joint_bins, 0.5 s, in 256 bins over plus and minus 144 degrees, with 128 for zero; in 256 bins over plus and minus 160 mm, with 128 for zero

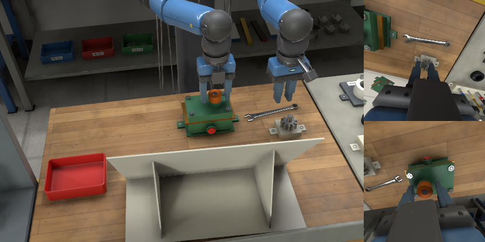R joints -31 23 82 0 -105 25, 501 35 103, 0 0 -100, 10 -99 0, 56. L joints 1 15 94 0 -109 -170, 521 219 107, 0 0 -100, -19 98 0, 22. Torso joints 818. Base. Camera 1353 -45 839, -72 -1 -70, 2 100 -4

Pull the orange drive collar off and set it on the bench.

128 128 128 128 128 128 73 128 128 128 128 128 128 59 128 128 128 128
